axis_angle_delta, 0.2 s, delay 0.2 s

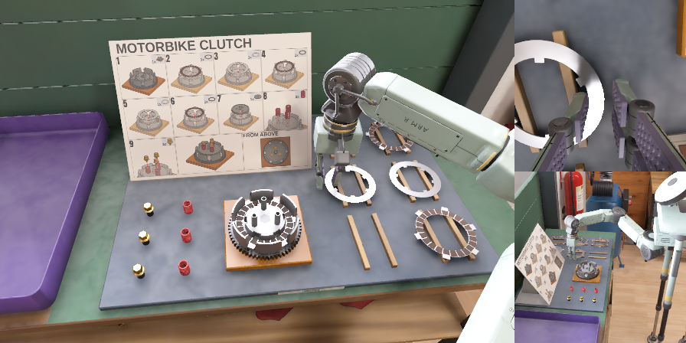R 720 -26 40, 0 0 -100, 14 99 0, 22. Camera 225 178 590, 69 -7 -72, -10 -100 0

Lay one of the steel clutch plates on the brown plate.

position: 0.0 0.4 -0.2; gripper: 2.2
